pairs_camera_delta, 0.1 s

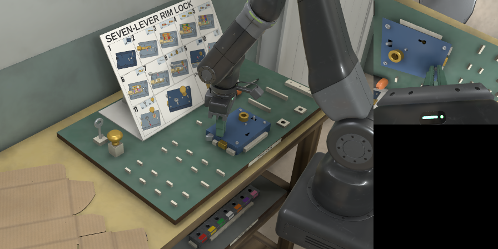R 91 15 1320, -2 80 60, -31 57 -76, 8. Base. Camera 1694, 2 -79 -61

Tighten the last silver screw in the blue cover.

position x=+0 y=+0 z=+1 rotation rx=+0.5 ry=-0.1 rz=+0.0 grip=+15 | base forward=+0 left=+0 turn_left=+0.0
